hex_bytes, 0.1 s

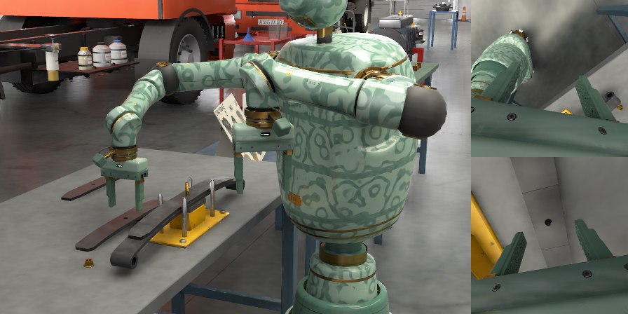R -282 564 1717, -1 100 0, -92 -1 39, 69. L 52 391 1304, 1 100 1, -99 1 -15, 79. Base. Camera 619, 0 25 97, 100 0 0

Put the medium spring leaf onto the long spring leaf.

8057FD86880C81B8005EC80080080080080080047B800800800
